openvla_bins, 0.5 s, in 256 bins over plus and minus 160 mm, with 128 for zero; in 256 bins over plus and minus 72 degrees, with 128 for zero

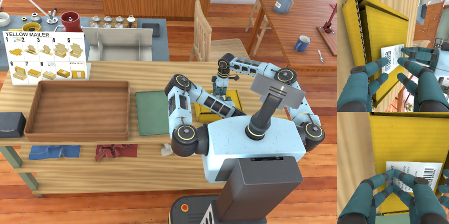R 274 -104 1589, -6 66 75, 9 75 -66, 0, tips 19 -3 129, 19 7 131, -19 4 131, -19 -5 130. L 285 -38 1511, -11 -27 96, 0 -96 -28, 17, tips 19 17 131, 19 -16 131, -19 -17 131, -19 17 131. Base. Camera 1275, 7 -60 -79

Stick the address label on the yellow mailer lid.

130 134 117 137 127 129 0 128 128 128 128 128 128 128 128 128 128 128 128 131 171 113 128 128 128 39 128 128 128 128 128 128 128 128 128 128 128 128 128 128 128
